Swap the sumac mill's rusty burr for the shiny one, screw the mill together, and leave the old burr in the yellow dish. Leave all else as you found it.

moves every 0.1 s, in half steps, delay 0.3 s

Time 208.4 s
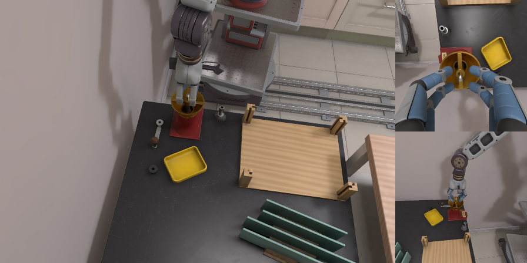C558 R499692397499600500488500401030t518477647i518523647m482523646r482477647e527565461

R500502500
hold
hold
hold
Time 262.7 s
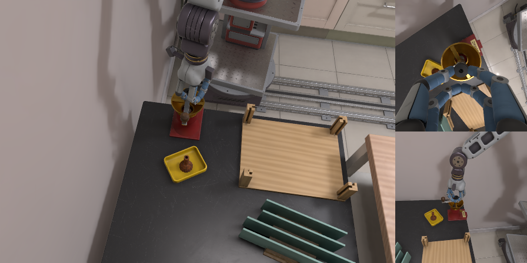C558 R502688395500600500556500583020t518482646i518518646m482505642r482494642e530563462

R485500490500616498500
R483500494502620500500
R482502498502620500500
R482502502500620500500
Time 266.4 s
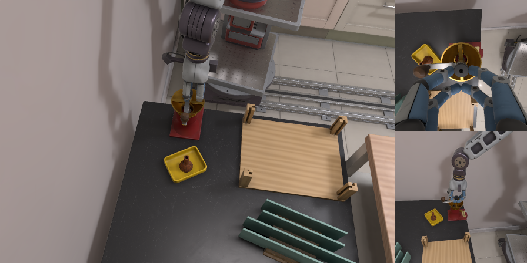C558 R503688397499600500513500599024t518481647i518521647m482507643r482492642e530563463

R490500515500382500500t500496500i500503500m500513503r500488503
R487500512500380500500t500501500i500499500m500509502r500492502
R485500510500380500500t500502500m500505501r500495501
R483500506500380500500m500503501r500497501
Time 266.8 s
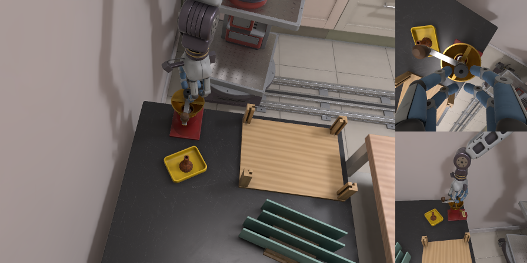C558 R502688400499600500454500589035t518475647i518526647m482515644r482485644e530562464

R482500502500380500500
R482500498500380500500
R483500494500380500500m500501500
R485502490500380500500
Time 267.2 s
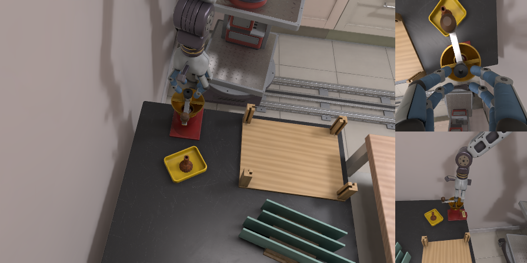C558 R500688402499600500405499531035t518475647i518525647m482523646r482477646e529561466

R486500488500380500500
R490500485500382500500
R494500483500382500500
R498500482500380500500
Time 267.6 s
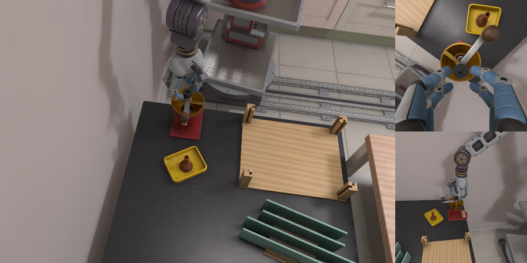C558 R496688401500600500423500436034t518475647i518525647m482525647r482476646e527562465

R502500482500380500500
R506500481498380500500
R510500485500380500500
R513500488500380500500
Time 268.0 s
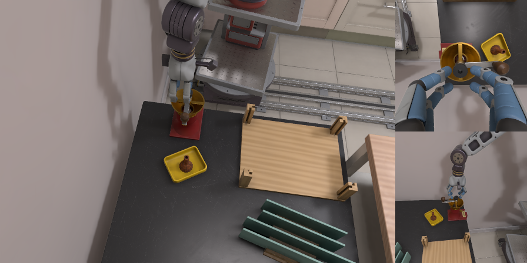C558 R494688397500600500501500400034t518475647i518525647m482525647r482476646e526564463

R515500490500380500500
R517500494500380500500
R518500496500380500500
R518500502500380500500
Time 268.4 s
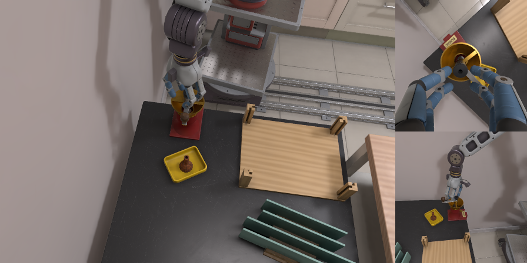C558 R496688394500600500578500438034t518475647i518525647m482525647r482476646e527565461

R519500506498380500500
R515500508498382500500
R511500511500390500500
R507500507500430500500
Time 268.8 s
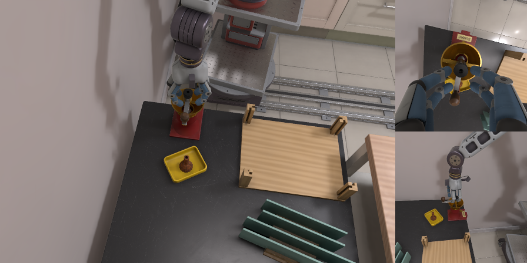C558 R499688393500600501597500522034t518475647i518525647m482525647r482476646e528565460

R503500504500474500500
hold
R500500500
Rt500502500i500498500m500498500r500501500
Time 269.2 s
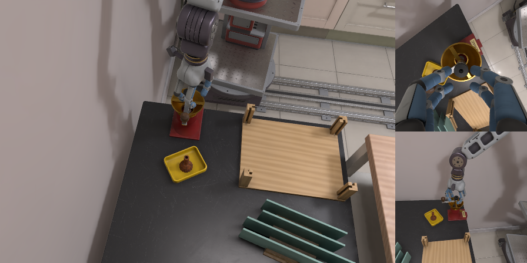C558 R502688395500600500557500582034t518475647i518525647m482525647r482476646e530564461

R500500500500502500500t500505500i500495500m500495500r500505500
R500500500500504500500t500505500m500492500r500508500
R500500498500508500500t500505500i500495500m500495500r500504500
R498500498500520500500t500501500i500495500m500495500r500504500
R493500495500558500500t500503499i500495499m500497499r500503499
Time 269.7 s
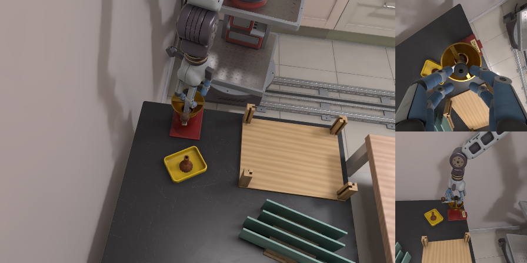C558 R502688395500600500556500583028t518478647i518522647m482522647r482478646e530564462

R489500489500598500500t500509497i500487496m500488496r500512496
R485500490500616500500t500516494i500480492m500481492r500519492
R481500494500620498500t500517493i500477490m500481491r500519491
R482500498500620498500t500518493i500476490m500486494r500514494
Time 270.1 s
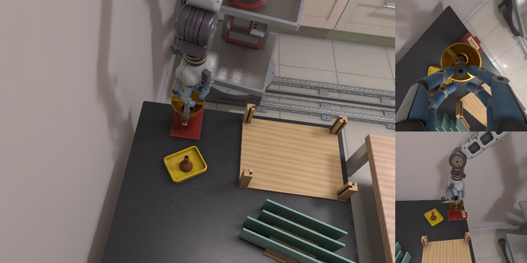C558 R501688394500600500579500562025t518479647i518520647m482517646r482483646e530564461

R482500502502620500500
R483500506502620500500
R485500510500620500500
R488498514500620500500
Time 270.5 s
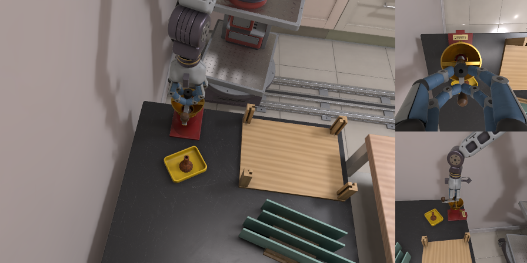C558 R497688393500600500597500478021t518482646i518519646m482506642r482494642e527565460

R492500515500620500500
R496500517500620500500
R498498518502620500500
R502500518500620498500
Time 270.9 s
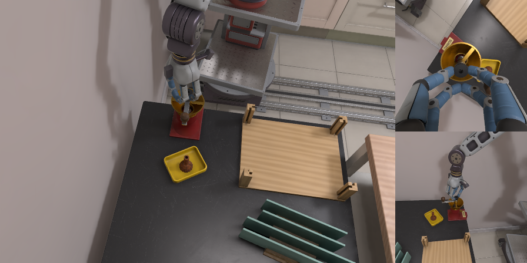C558 R495688395500600500554500416021t518482646i518519646m482506642r482494642e526565461

R506500515500622500500
R510500515500622500500
R514500512500620500500
R517500508500620500500
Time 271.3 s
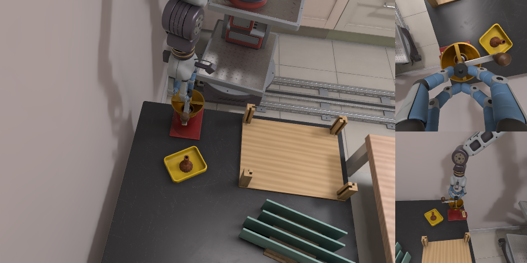C558 R494688400500600499457500410021t518482646i518518646m482506642r482494642e526563464

R519500504500620500500
R518500500500620500500
R520500495500620498500
R517500492500620498500
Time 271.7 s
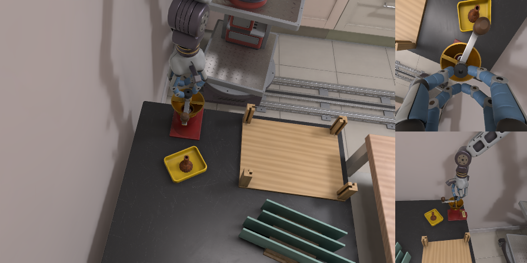C558 R497688402500600500403499477021t518481646i518518646m482506642r482494642e527562465

R515500488500620500500
R512500486502620500500
R510500483502620500500
R506500481500620500500
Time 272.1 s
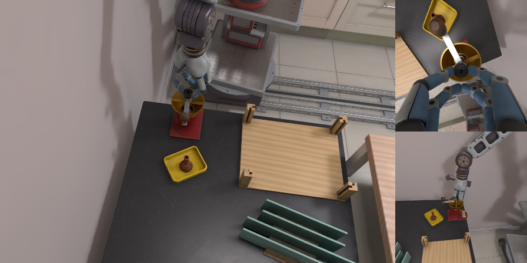C558 R501688401500600500421500561021t518482646i518519646m482506642r482494642e529561465

R502500482500612500500t501517493i499476490
R500500488500572500500i499476490
Ri499476490
R500500500500504500500i499476490
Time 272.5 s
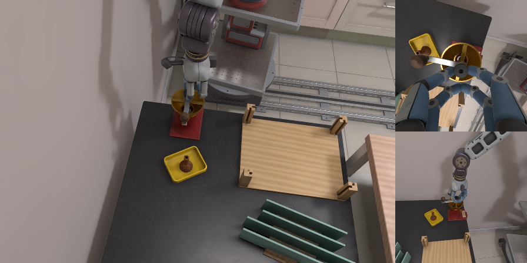C558 R503688398500600500497500600021t518482646i518519646m482506642r482494642e530562463

Ri499476490
Rt500513495i499481493m500492496r500508496
R500500500500498500500t500504499i500493498m500497499r500503499
R500500500500496500500t500499500i500501500m500501500r500499500
R500500502500492500500
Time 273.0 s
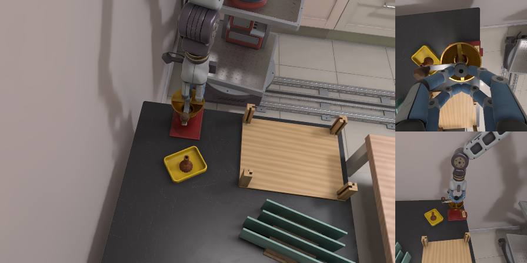C558 R503688397500600500519500598021t518482646i518519647m482506642r482494642e530563462

R501500504500480500500t500499500m500501500r500499500
R499500510500442500500i500500499r500499500
R496500515500402500500t500498500i500502500m500503500r500497500
R494500517498384500500t500493500i500506500m500510502r500490502
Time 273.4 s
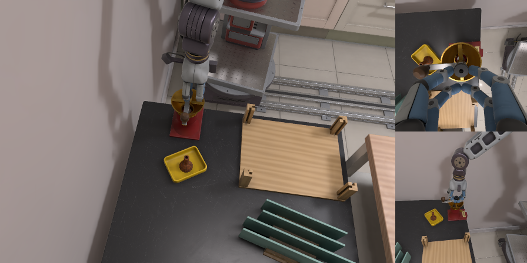C558 R503688397500600500514500599025t518480647i518521647m482507643r482493643e530563462

R492500515498380500500i500506500m500514503r500487503
R488500514500380500500t500497500i500503500m500513503r500487503
R485502510500380500500t500501500m500509502r500491502
R483500506500380500500i500499500m500505501
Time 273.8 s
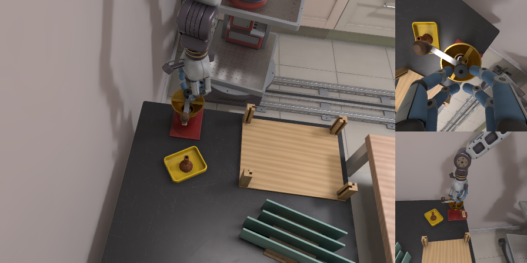C558 R502688400500600500446500584033t518476647i518524647m482512644r482487644e530562464

R482500502500380500500r500497501
R482500498500380500500i500499500
R483500494498380500500m500501500
R485500492498380500500m500501500r500499500
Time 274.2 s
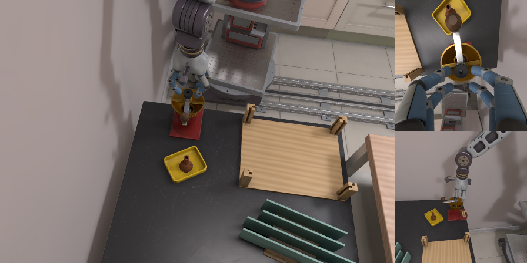C558 R499688402500600500401500510035t518475647i518526647m482523646r482477646e529561465

R486500488500380500500
R488500483500380500500
R492500483500380500500
R498500482498380500500
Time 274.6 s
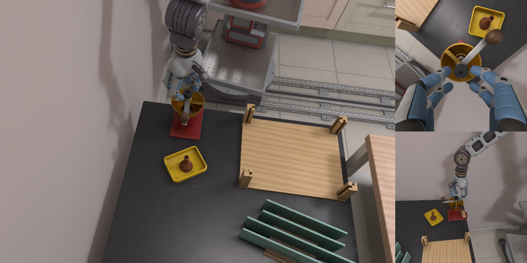C558 R496688401500600500430500429034t518475647i518525647m482524646r482475647e527562465

R502500482498380500500
R506500483500380500500
R508500485500380502500
R512500486498380500500
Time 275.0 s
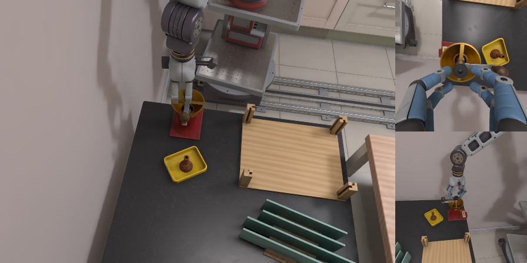C558 R494688397501600500511500401034t518475647i518525647m482525646r482475647e526564463

R517500490500380500500
R517500494500380500500
R518500496500380500500
R518500502498380500500
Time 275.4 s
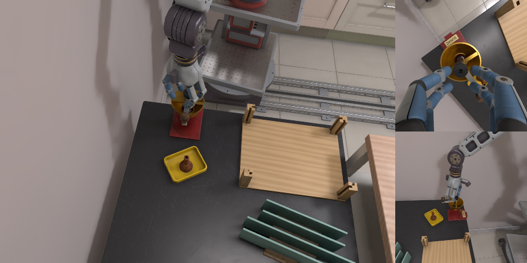C558 R496688394500600500584500446034t518475647i518525647m482525646r482475647e526565461

R519500506498380500500
R515498510500380500500
R513500510500388500500
R507500507500430500500
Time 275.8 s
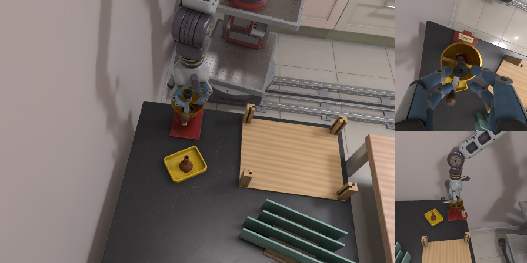C558 R500688393500600500595500533034t518475647i518525647m482525646r482475647e528565460

R502500502500474500500
hold
hold
R500500500500502500500t500503500i500498500m500499500r500502500
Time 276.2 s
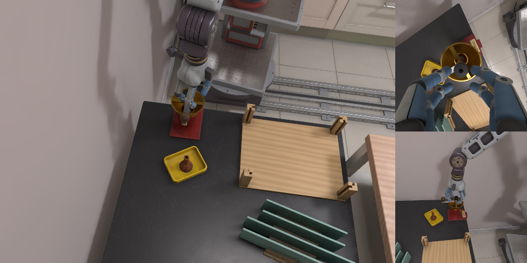C558 R502688395500600500556500583034t518475647i518525647m482525646r482475647e530564461

R498500500500506500500t500506500i500495500m500495500r500505500
R498500500500510500500i500495500m500492500
R498500498500520500500t500506500i500495500m500495500r500505500
R493500493500558500500t500501500i500495500m500495500r500505500
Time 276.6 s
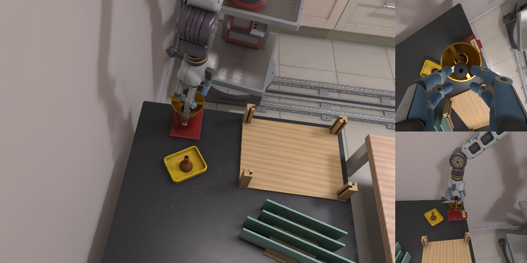C558 R502688395500600500556500583032t518476647i518525647m482524646r482476647e530564461

R489502489500596500500i500499500m500496500r500505500
R485502492500616500500t500506498i500494498m500496499r500504499
R483500494500620500500t500512496i500486495m500488496r500511496
R482500498502620500500t500517493i500478491m500482491r500518491
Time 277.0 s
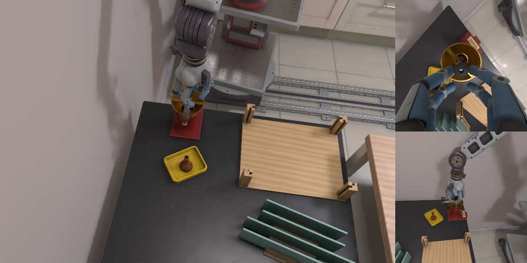C558 R501688394500600500579500561025t518480648i518521647m482518646r482482647e529564461

R482500502502620500500t500517493i500477490m500482491r500518491
R483498506500620500500t500519493i500476490m500487494r500513494
R485498510500620500500m500490496r500510496
R490498513500620500500
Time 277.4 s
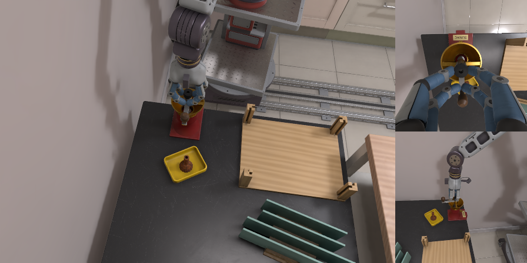C558 R497689393500600501597500478021t518482647i518519646m482506642r482493642e527566460

R492500515500620500500
R496500517500620500500t501517493i500478491m500491496r500509496
R498498516500620500500t501516493i500480492m500493497r500507497
R502498516500622500500t501515494i500481493m500494498r500506498
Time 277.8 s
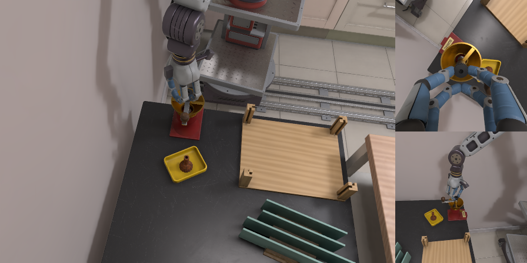C558 R495688395500600500554500416020t518482647i518518646m482505642r482494642e526565461

R508500515500622500500i500482493m500495498r500505498
R512500515500620500500t500514494i500483494
R513500510500620500500m500496498r500505498
R517500508500620500500t500513495i500484494r500504498
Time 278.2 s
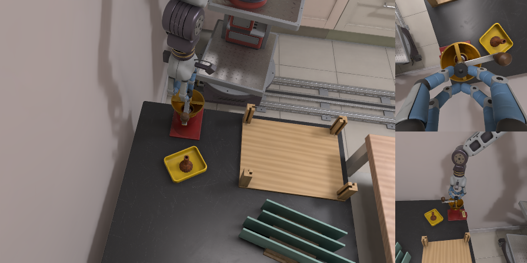C558 R494688400500600500457500410020t518482647i518518646m482505643r482493643e526564463

R519500504500620500500
R518500500500620500500t500514494i500482493m500495497r500506497
R518500496500620500500
R517500492500622500500t500515494i500481493m500494497
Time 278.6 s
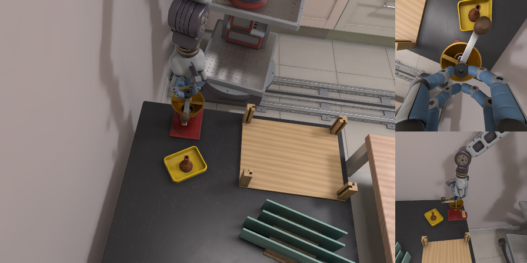C558 R498689402500600500403500476021t518482647i518519647m482506643r482493643e527562465

R517500488500622500500t501516494i500480492m500492497r500507497
R512500486500620500500t501517493i500478491m500491496r500509496
R510500485500620500500
R506500481500620500500i500479491m500492496r500508496
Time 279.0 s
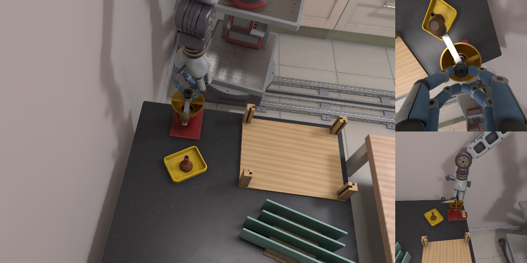C558 R501689401500600500415500552020t518482647i518519646m482506642r482493642e529561465

R502500482500612500500t500516494i500480492
R499498490500570500500
R499500496500526500500t500515494m500493497r500507497
R500500500
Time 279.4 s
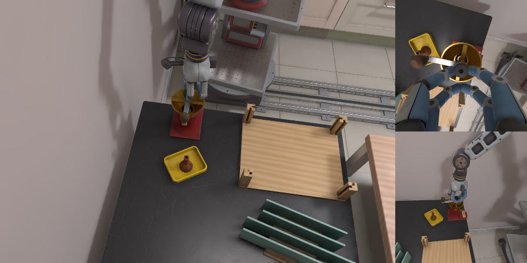C558 R503689397500600500498500600020t519483647i518519646m482505642r482494642e530562463

Rt500514494i500481493m500494497r500506497
Ri500482493m500495497
Rt500514495m500495498r500505498
Rt500507498i500491497m500497499r500503499
R500500502500498500500t501500500i500499500m500499500r500500501
